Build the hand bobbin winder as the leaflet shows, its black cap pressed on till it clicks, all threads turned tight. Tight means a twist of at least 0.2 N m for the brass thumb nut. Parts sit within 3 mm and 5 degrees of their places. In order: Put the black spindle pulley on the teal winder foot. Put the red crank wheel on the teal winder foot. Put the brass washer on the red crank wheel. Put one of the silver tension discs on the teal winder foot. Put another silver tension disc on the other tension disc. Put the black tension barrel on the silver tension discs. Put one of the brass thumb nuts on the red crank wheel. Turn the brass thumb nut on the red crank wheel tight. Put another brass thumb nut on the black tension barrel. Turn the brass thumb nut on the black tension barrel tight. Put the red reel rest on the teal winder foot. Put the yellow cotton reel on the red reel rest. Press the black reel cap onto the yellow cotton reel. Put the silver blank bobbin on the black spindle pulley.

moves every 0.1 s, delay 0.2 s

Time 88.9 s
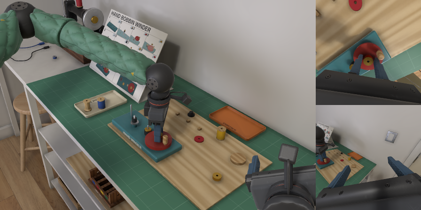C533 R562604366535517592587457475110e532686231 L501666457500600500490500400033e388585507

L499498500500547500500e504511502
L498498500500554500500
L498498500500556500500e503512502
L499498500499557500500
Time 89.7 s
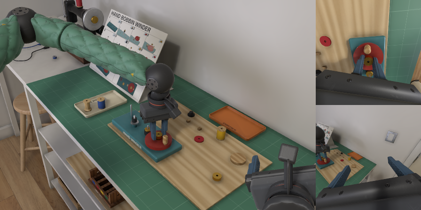C533 R562604366535517592587457475110e532686231 L501666457500600500403500475024e387589508

L499498501500509500509
L500498501500473500500
L499499499500452500500e505496498
L499499499500445500500
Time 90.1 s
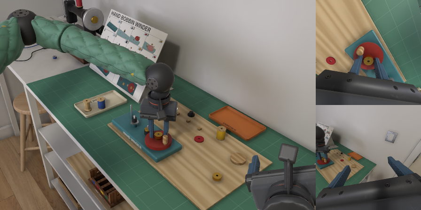C533 R562604366535517592587457475110e532686231 L501666457500600500401500510033e387591509

L499498499500444499500e504492497
L499499500500443499500
L498498500500443500500
L498499500500444500500e506494497
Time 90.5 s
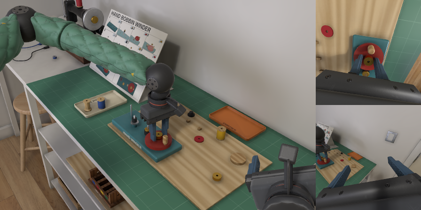C533 R562604366535517592587457475110e532686231 L501666457500600500423500436033e387588508

L499499500500446500500
L499498500500453500500
L498499500500472500500
L498499500500490500500
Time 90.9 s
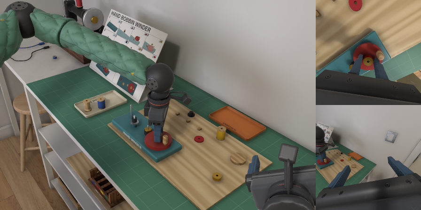C533 R562604366535517592587457475110e532686231 L501666457500600500491500400033e388584507

hold
L499498500
L499498500500503500481
L499498500500519500500e505503499
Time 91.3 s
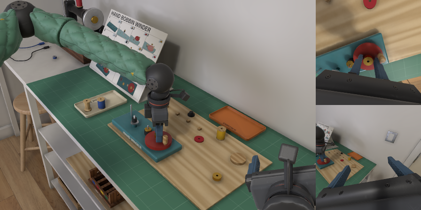C533 R562604366535517592587457475110e532686231 L501666457500600500508500400033e388584507

L499499500500538500500
L499499500500549500500
L499499500500554499500e503512502
L499499500500556499500
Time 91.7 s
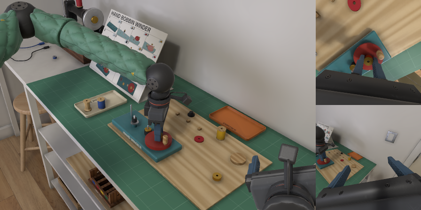C533 R562604366535517592587457475110e532686231 L501666457500600500471500404025e388585507

L499499500500556500500
L499499500500557500500e505511501
L499499500500557500500
L499499500500553500500
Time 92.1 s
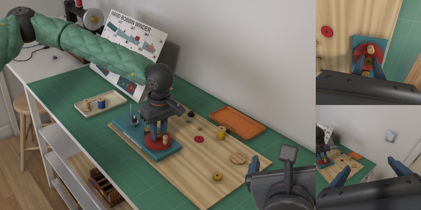C533 R562604366535517592587457475110e532686231 L501666457500600500411500455024e387589508

L499499500500543500510e503509501
L499499500500510500509
L500499500500474500500
L499499500500452500500e504495498
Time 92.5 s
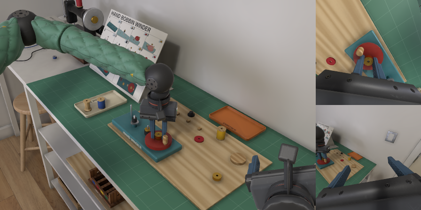C533 R562604366535517592587457475110e532686231 L501666457500600500402500520024e387592509

L499499500500445500500
L499498500500443500500e505492497
L499498500500443500500
L498498500500444500500
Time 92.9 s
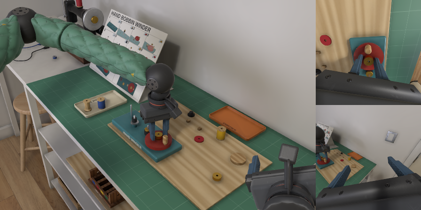C533 R562604366535517592587457475110e532686231 L501666457500600500412500453033e387589508

L498499500500443499500e504493497
L499499500500447499500
L499498500500457500481
L498498500500490500500
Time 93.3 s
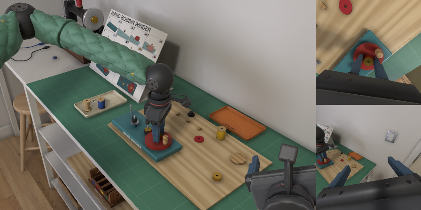C533 R562604366535517592587457475110e532686231 L501666457500600500473500404033e387586507

L499498500500527500500
L499499500500548500500e505510501
L499499500500554500500
L499499500500557500500
